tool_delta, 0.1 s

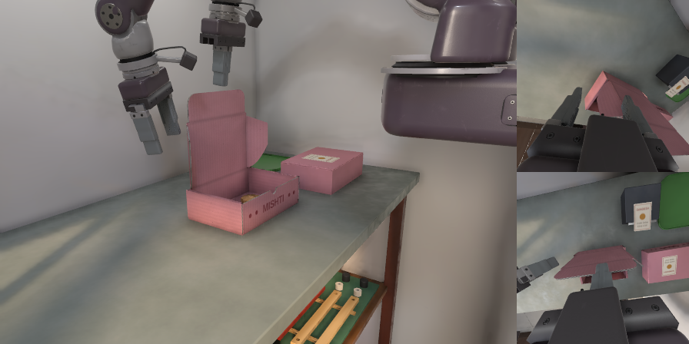R -84 34 855, -11 99 8, 56 0 83, 0. L -182 134 705, 17 96 21, 22 -25 94, 75. Base. Camera 318, 0 28 96, 100 1 0

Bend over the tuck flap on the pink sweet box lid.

R498500506 L500500500 B500500500
